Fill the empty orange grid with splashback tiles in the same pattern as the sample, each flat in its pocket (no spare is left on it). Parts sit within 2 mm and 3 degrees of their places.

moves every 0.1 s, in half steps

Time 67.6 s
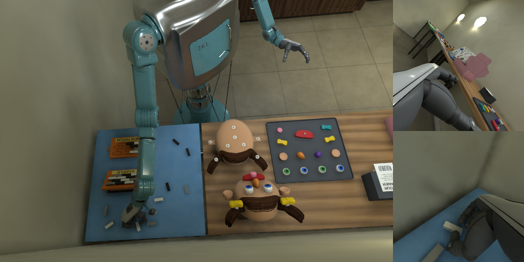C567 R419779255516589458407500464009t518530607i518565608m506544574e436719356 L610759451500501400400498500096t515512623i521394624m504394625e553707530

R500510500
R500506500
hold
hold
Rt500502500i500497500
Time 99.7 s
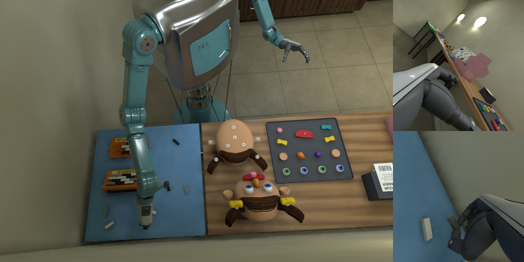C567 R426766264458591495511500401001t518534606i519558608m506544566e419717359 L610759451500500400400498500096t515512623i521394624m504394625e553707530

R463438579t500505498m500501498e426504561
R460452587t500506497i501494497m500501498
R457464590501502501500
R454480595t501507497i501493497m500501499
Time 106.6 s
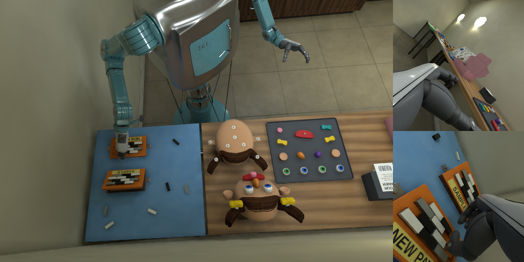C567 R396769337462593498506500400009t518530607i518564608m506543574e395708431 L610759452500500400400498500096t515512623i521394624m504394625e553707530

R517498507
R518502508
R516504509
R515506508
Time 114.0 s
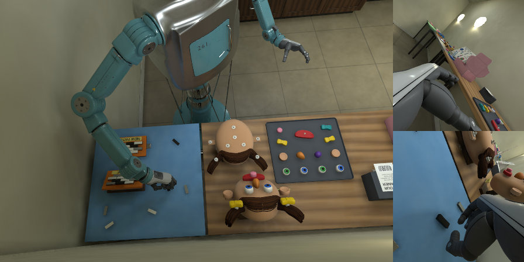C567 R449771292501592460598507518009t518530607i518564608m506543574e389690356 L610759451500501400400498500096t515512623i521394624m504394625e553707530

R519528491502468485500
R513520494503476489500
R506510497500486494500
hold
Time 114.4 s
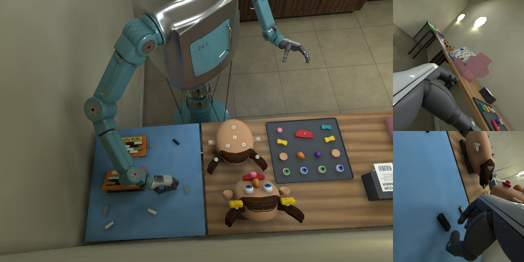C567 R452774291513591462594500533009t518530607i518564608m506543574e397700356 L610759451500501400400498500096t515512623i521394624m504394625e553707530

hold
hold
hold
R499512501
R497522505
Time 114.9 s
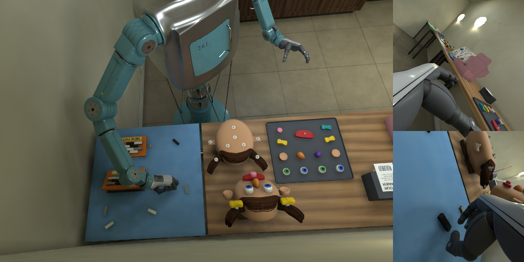C567 R452775291513591462595500533009t518530607i518564608m506543574e397700356 L610759452500500400400498500096t515512623i521394624m504394625e553707530

R498524507
R498518504
R500514503
R500510500
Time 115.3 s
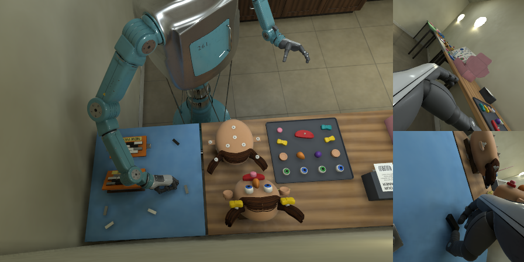C567 R452779292513591462595500533009t518530607i518564608m506543574e398702357 L610759451500500400400498500096t515512623i521394624m504394625e553707530

R500506500
hold
hold
Rt500505500i501495500
hold
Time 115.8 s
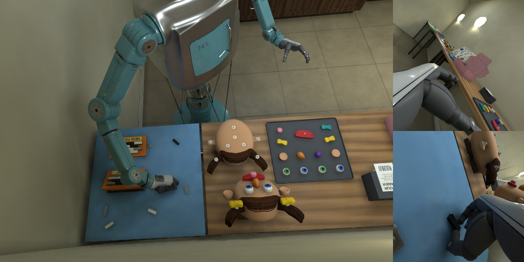C567 R452779292513591462595500533005t518532607i518562608m506543574e399703357 L610759452500500400400498500096t515512623i521394624m504394625e553707530

hold
Ri500495501
Rt500498499i500499500
Rt500500498i500497498m500500498
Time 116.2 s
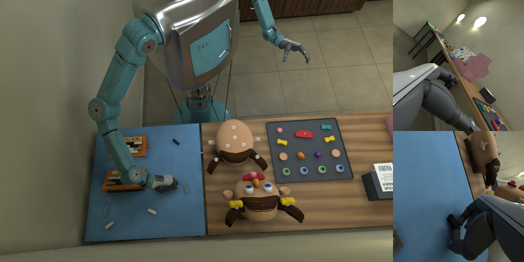C567 R452779292513591462595500533003t518533606i518559608m506543574e399703357 L610759452500500400400498500096t515512623i521394624m504394625e553707530

Rt500504497i501496497m500500497
Rt501506497m500500497
R500498500t501505499i501495499m500500497
R500490500t500504499i500496499m500500497
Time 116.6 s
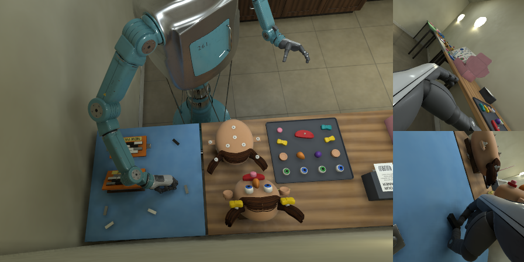C567 R452779292513592462595500533001t518534606i519558607m506544570e399703357 L610759452500500400400498500096t515512623i521394624m504394625e553707530

R497486505500504503500t500502500i500498500m500500497
R495488515500514506500t500502499i500498499m500500497
R490488531497524508500m500500497
R485484543497530511500t500503499i501496499
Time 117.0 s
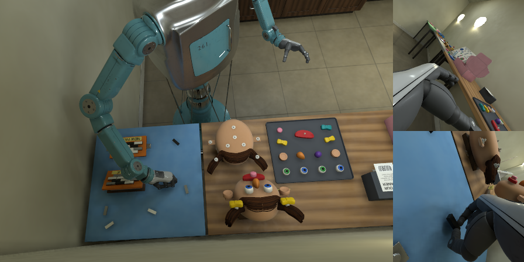C567 R450777296504591460598505521002t518534606i518558608m506544566e392698359 L610759451500500400400498500096t515512623i521394624m504394625e553707530

R482482549497532511500
R483484550498532510500t500504498i501496498m500501499e460434501
R483486550500532508500t500505498i501495497m500501498e468468524
R479486548500534508500t500506498e470510556
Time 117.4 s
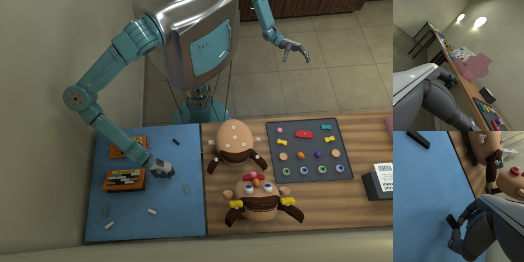C567 R445773307488591459599513498002t518534606i519557608m506545564e383686362 L610759451500500400400498500096t515512623i521394624m504394625e553707530

R471486545501536510500m500500498
R464486543499538511500t500503499i500497498
R461488540499538511500m500501500
R461490540501536510500t500504498i500496498m500500501
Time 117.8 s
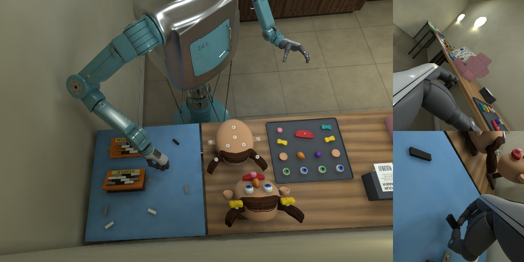C567 R437770316471589465594520472002t518534607i518558608m506545563e379693379 L610759452500501400400498500096t515512623i521394624m504394625e553707530

R460490539502536509500
R457492539501536507500m500500499
R455494537501538507500t500503499m500500499
R455494537501538504500m500500501
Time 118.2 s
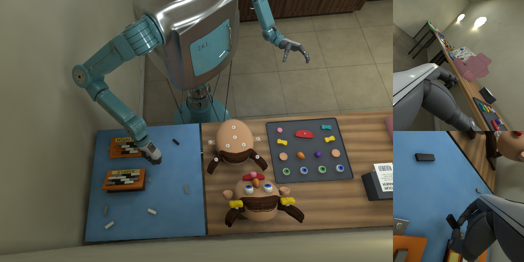C567 R428768324459588476582525449002t518534607i518558608m507545563e378698394 L610759452500500400400498500096t515512623i521394624m504394625e553707530

R454494533500536503500
R453496531500536503500
R452498530499536501500
R449500530499536499500
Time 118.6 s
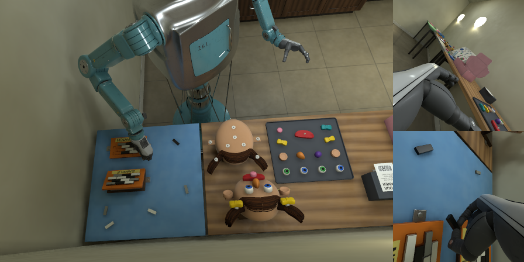C567 R417768331453588487566525429002t518534607i518557608m506545565e380701407 L610759451500501400400498500096t515512623i521394624m504394625e553707530

R448500525497536497500
R448502523495536497500
R446504521492536497500
R444506518490536495500
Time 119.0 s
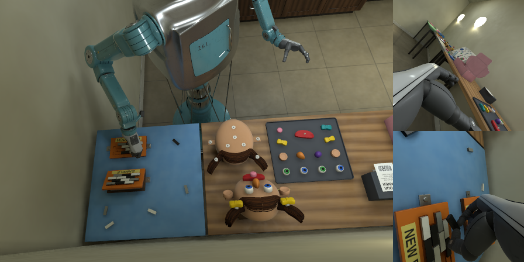C567 R406768337454589496546520413002t518534607i518557608m506545565e384702419 L610759451500501400400498500096t515512623i521394624m504394625e553707530

R444506515489534494500
R444508512488534495500
R446510508486534496500
R450512504483532496500e534516532
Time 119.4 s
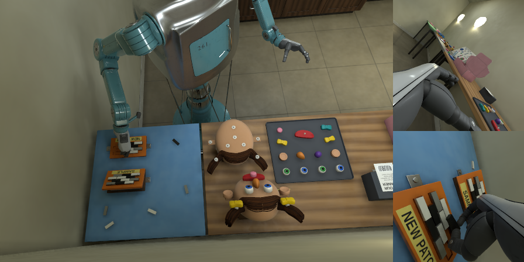C567 R395770339457590499523510403002t518534607i518557608m506545565e390704429 L610759452500501400400498500096t515512623i521394624m504394625e553707530

R456512502483530496500e534518526
R463510501486526499500e534520520
R473510500490518501500e528518513
Re515510505
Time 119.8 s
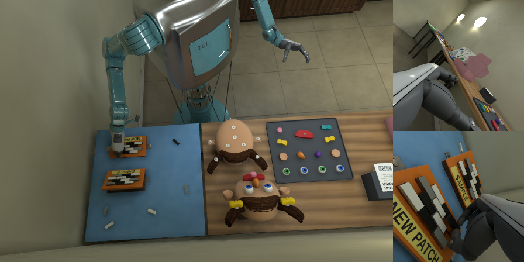C567 R388772339457590497507501400002t518534607i518557608m506545565e396707433 L610759451500500400400498500096t515512623i521394624m504394625e553707530

R497504500497502500500
R500502500
hold
hold
R500504500
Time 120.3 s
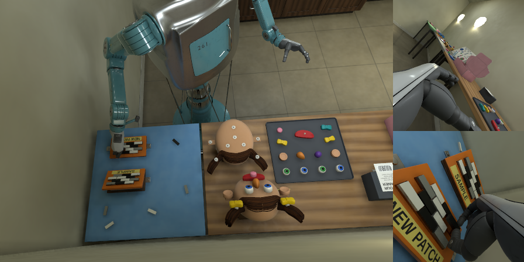C567 R388773339458591497507500400002t518534607i518557608m506545565e397708433 L610759451500500400400498500096t515512623i521394624m504394625e553707530

R499508501
R499510501
R500510500
R500508500
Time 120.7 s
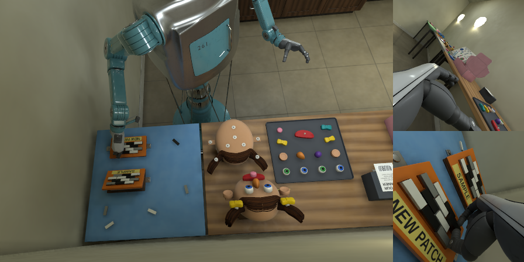C567 R387774339458591497507500400002t518534607i518557608m506545565e398709433 L610759451500500400400498500096t515512623i521394624m504394625e553707530

R500506500
R501504501
R503502500
R503502500500498497500
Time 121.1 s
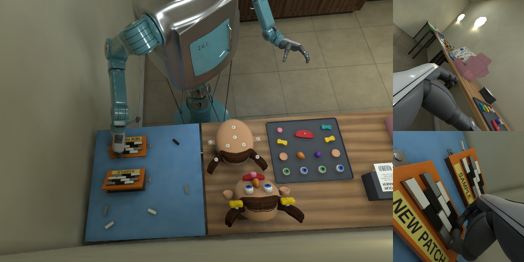C567 R388775339458590497507500400002t518534607i518557608m506545565e398709433 L610759452500500400400498500096t515512623i521394624m504394625e553707530

Rt500502499i500497498
Rt500501500i500499500
Rt500499500i500501500
Ri500502500
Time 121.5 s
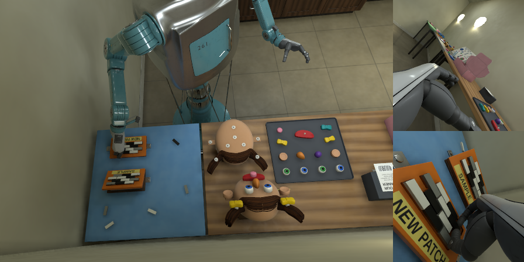C567 R388775339459591496508500400003t518533607i518558608m506545565e397708433 L610759452500500400400498500096t515512623i521394624m504394625e553707530

Rt500498500i500502500
Rt500497501i499503500
Rt500494501i499504500
Rt500494501
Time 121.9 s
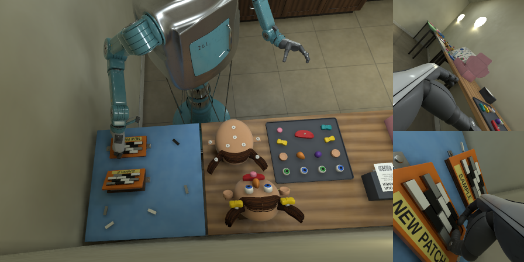C567 R388775339459591496508500400006t517531606i518561608m506545565e397708433 L610759451500500400400498500096t515512623i521394624m504394625e553707530

Rt501494501
Rt501496501
R499502501t501496501
R499496501
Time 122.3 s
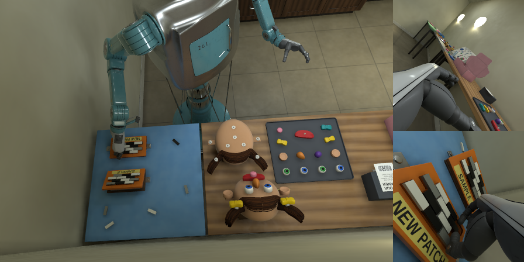C567 R388775339459591497508500400012t517527606i518563608m506545565e397708433 L610759452500500400400498500096t515512623i521394624m504394625e553707530

R501488499500502500500t501498501
R511482482500504500500t501499500
R522480462500508500500t500502500i500501500m500499502e502522466
R534472440500512500500t500504500m500499505e499532442
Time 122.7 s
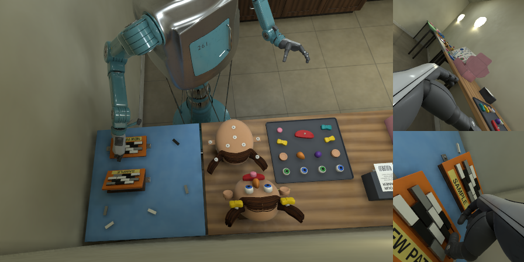C567 R391771334459591499504500400012t518527607i518564608m506544566e397710430 L610759452500500400400498500096t515512623i521394624m504394625e553707530

R544462426499512501500t500504500m500500506e504540424
R547454420500514503500m500500506
R547452420501514501500m500500504
R547452420500514500500m500500503
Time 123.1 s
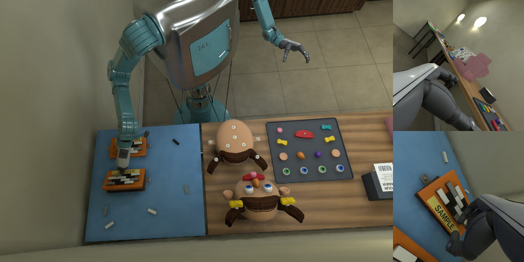C567 R401762318458591503494500400009t518530607i518564608m506544573e400719412 L610759452500501400400498500096t515512623i521394624m504394625e553707530

R547456420500514500500
R548460419500514500500
R550466418499512501500
R550476415500512503500
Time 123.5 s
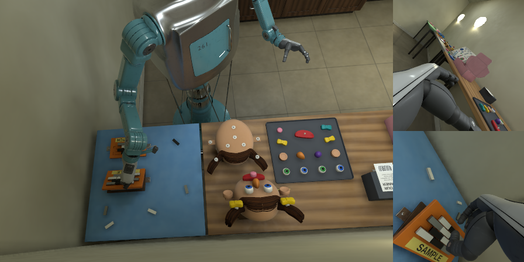C567 R411754301458591507484500401009t518530607i518564608m507544574e407724391 L610759451500501400400498500096t515512623i521394624m504394625e553707530

R552488414501514501500
R552506414500514500500
R550524418500512500500
R545544425499512501500
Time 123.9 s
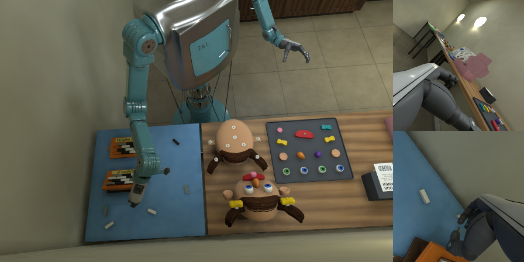C567 R421757283458590512474501403009t518530607i518564608m507544574e420724370 L610759451500501400400498500096t515512623i521394624m504394625e553707530

R542558433497514500500
R536568447497512500500
R528568459500512500500
R519558473500510500500
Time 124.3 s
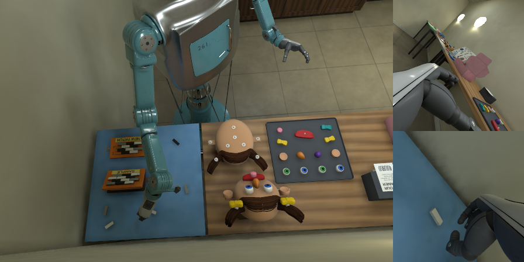C567 R428770273459590516464501407009t518530607i518564608m507544574e433721359 L610759451500501400400498500096t515512623i521394624m504394625e553707530

R511542482499508499500
R505522493
hold
hold
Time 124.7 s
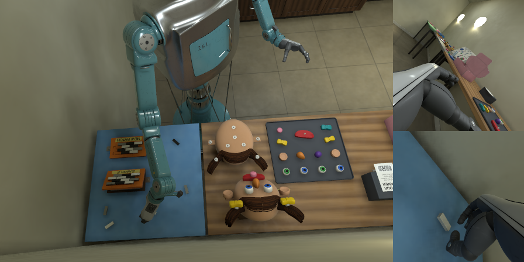C567 R429774271460590517462500407009t518530607i518564608m507544574e437719356 L610759452500500400400498500096t515512623i521394624m504394625e553707530

hold
hold
R504512499
R506522497
R506524497
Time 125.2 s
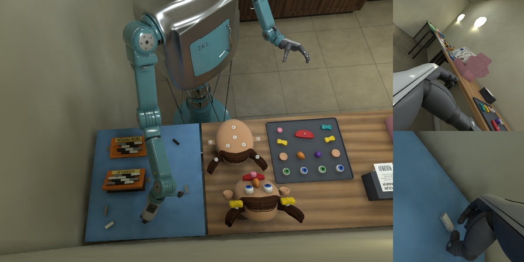C567 R429776271460590517462500407009t518530607i518564608m507544574e438719355 L610759452500500400400498500096t515512623i521394624m504394625e553707530

R504520499
R503514500
R500510500
R500506500
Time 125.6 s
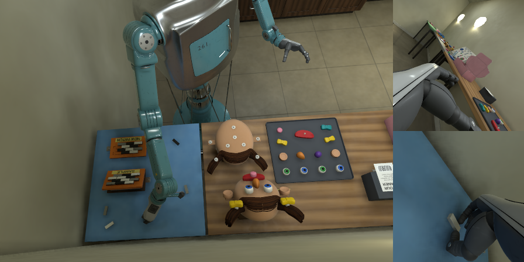C567 R430779271460590517462500407009t518530607i518564608m507544574e439718354 L610759452500500400400498500096t515512623i521394624m504394625e553707530

hold
hold
Rt500505500i501495500
hold
Ri500495500
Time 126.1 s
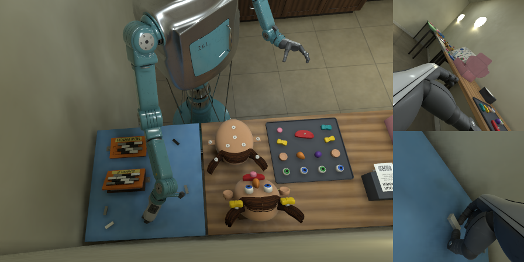C567 R430779271460590516462500407003t518534607i518560608m507544574e439718354 L610759452500500400400498500096t515512623i521394624m504394625e553707530

Ri500495500
Rt500498499i500499499
Rt500500498i500497498m500500499
Rt501504497i501495497m500500497
Rt501503498i501497499
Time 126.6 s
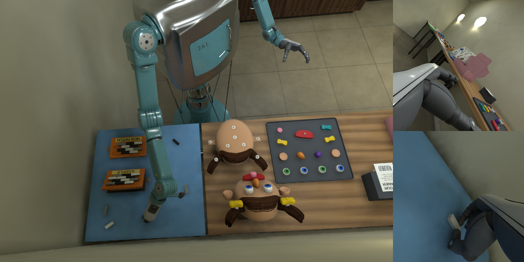C567 R430779271460590516462500407002t518534605i519558607m507544573e439718354 L610759451500500400400498500096t515512623i521394624m504394625e553707530

R500498500t500502500i500498500m500500497
R500490500m500500497
R493478501500498500500t500502499i500497499m500500497
R481464506499494501500t500503499m500500497
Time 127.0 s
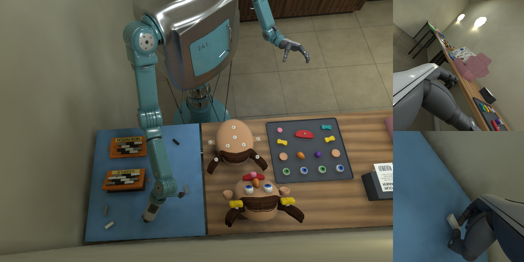C567 R430777271460590516463500407002t518534606i518558608m507544569e438719355 L610759451500501400400498500096t515512623i521394624m504394625e553707530

R467448514499492501500
R452434521501490501500m500500498e435510532
R440428529501488501500i501496499
R437430538501488501500t500504498i501496498m500501498
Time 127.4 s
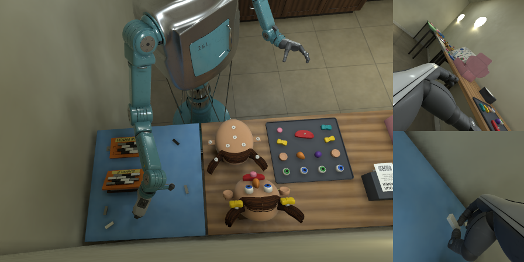C567 R420765275458590513470500405002t518534606i518558608m507544566e425721362 L610759451500500400400498500096t515512623i521394624m504394625e553707530

R434438546500490500500t500505498i501495498m500501498
R432448553500490500500i501494497m500501498
R430462563501488501500t501506497m500500498
R431476570501488501500t501507497i501493496
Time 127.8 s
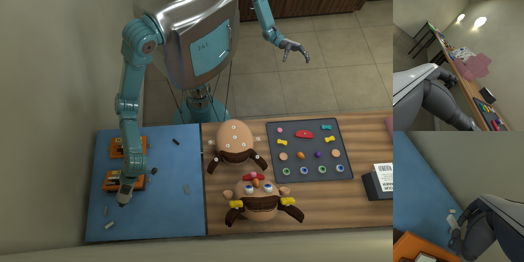C567 R406754286457590509478499402002t518534606i519557608m507545564e410721374 L610759452500500400400498500096t515512623i521394624m504394625e553707530

R436490576501488501500
R440502580501488501500t500508497
R443512583501490501500t500505498i501495498
R448522586501490501500
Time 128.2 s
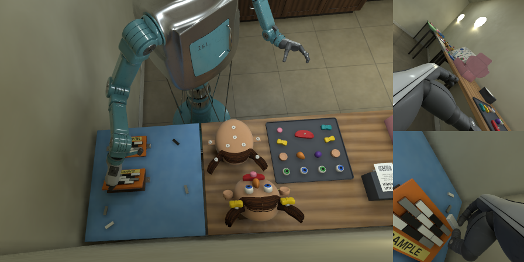C567 R393753303455589506487500401002t518534606i518557608m507545563e400720393 L610759452500500400400498500096t515512623i521394624m504394625e553707530

R456530585500488500500t500503498i501496498m500500501
R463536587500488500500
R468540587501488501500t500503499m500500502e489470601
R475544589501488501500e495466599
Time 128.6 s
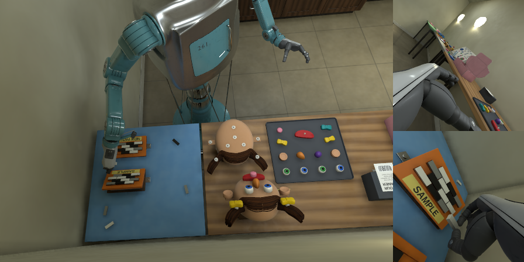C567 R385760321455589502496500400002t518534606i519557608m507545564e396716416 L610759452500501400400498500096t515512623i521394624m504394625e553707530

R481546584500490500500
R487544579500490500500
R495538569501488501500
R500532559501490501500
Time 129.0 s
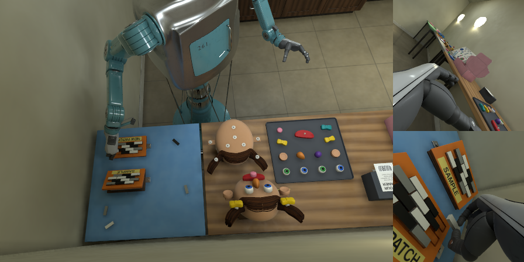C567 R382769337454589498504500400002t518534607i519557608m507545565e398709432 L610759452500500400400498500096t515512623i521394624m504394625e553707530

R501524540500494500500
R500514518
R501508504
hold
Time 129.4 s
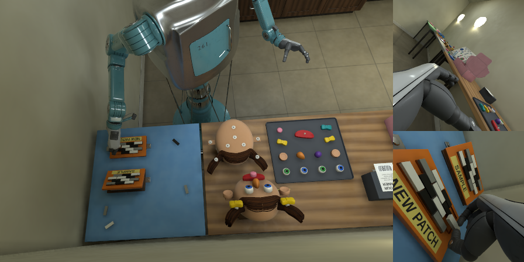C567 R382772342454589497507500400002t518534607i519557608m507545565e399708437 L610759452500500400400498500096t515512623i521394624m504394625e553707530

hold
hold
R500502500500502500500
R500508500501504501500
R500510500
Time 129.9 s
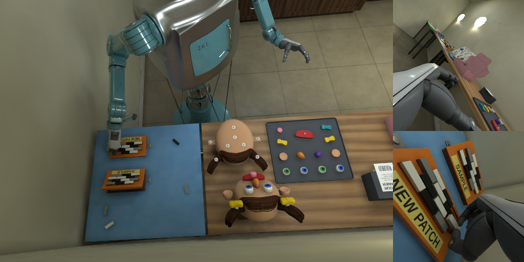C567 R382773343454589498505500400002t518534607i519557608m507545565e400709437 L610759452500500400400498500096t515512623i521394624m504394625e553707530

R500510500
R500508500
R500506500
R501504499
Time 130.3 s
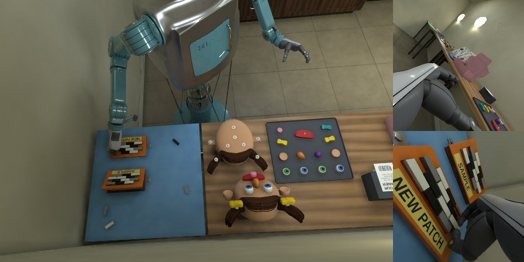C567 R382775343453588498505501400002t518534607i519557608m507545565e401710436 L610759452500500400400498500096t515512623i521394624m504394625e553707530

hold
R503502500
R501502501500500497500t500503499i500497499
Rt500501500i500499500
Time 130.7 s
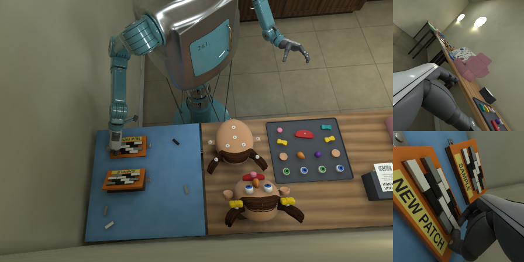C567 R383775342454589498505500400002t517534607i519557608m507545565e401710436 L610759452500500400400498500096t515512623i521394624m504394625e553707530

R500502500t500499500i500501500
Rt500499500
Rt500498500i500502500
Rt500497500i500503500
